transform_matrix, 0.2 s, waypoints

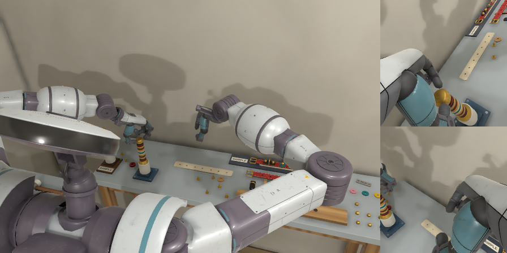R 759 -67 1095, -13 41 -90, 94 33 1, 29, tips 24 24 133, 25 93 135, 9 54 93. L 746 205 1024, -2 0 -100, -83 56 1, 22, tips 24 -28 133, 25 -87 135, 9 -54 92. Camera -344 -437 1934, 78 28 -57, 29 -95 -7
right matrix: -0.302 0.944 -0.134 0.759 0.851 0.330 0.409 -0.067 0.430 0.010 -0.903 1.095; gripper: 0.029; thumb: 0.024 0.024 0.133; index: 0.025 0.093 0.135; middle: 0.009 0.054 0.093
left matrix: -0.565 -0.825 -0.020 0.746 -0.825 0.565 -0.002 0.205 0.013 0.015 -1.000 1.024; gripper: 0.022; thumb: 0.024 -0.028 0.133; index: 0.025 -0.087 0.135; middle: 0.009 -0.054 0.092

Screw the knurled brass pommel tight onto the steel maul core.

right matrix: -0.306 0.943 -0.132 0.760 0.847 0.333 0.415 -0.067 0.435 0.015 -0.900 1.095; thumb: 0.024 0.024 0.134; middle: 0.009 0.054 0.092
left matrix: -0.348 -0.937 -0.009 0.745 -0.937 0.348 0.000 0.206 0.003 0.008 -1.000 1.023; gripper: 0.023; middle: 0.009 -0.054 0.093
